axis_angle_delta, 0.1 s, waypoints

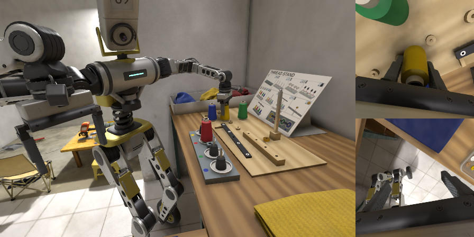R 310 -347 1037, 0 0 -100, 0 -100 0, 110. L 298 459 864, 0 0 -100, 1 -100 0, 49. Base. Camera 681 -445 1208, -60 72 -35, 79 61 -9

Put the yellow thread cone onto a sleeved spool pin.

right position: 0.1 0.0 -0.1
left position: 0.0 0.0 0.0; rotation: -0.49 0.45 -0.75 0.7; gripper: 3.9
base: 0.0 0.0 0.0
